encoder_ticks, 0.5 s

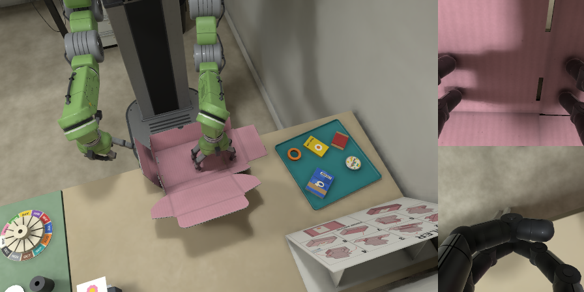R joints 7 -15 90 31 107 161 31, 456 -250 876, -21 0 -98, 33 94 -7, 63, tips 18 22 113, 18 101 130, -18 7 144, -18 -4 144. L joints -14 21 10 81 122 146 47, 542 86 797, 1 0 -100, -3 100 0, 101, tips 18 58 146, 18 -59 146, -18 -58 146, -18 58 147. Torso joints 663. Base. Camera 1039 -62 1826, -46 15 -88, 30 95 1
2127,1875,3067,2401,3266,3876,2404,63,18,22,113,18,101,130,-18,7,144,-18,-4,144,1893,2282,2166,2974,3432,3705,2580,101,18,58,146,18,-59,146,-18,-58,146,-18,58,147,663,0,0,2048

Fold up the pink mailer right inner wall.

2270,1920,2977,2409,3348,3745,2365,63,18,22,112,18,105,127,-18,-4,139,-18,9,137,1893,2282,2152,2970,3451,3684,2594,86,18,58,147,18,-48,148,-18,-59,146,-18,43,148,663,0,0,2048
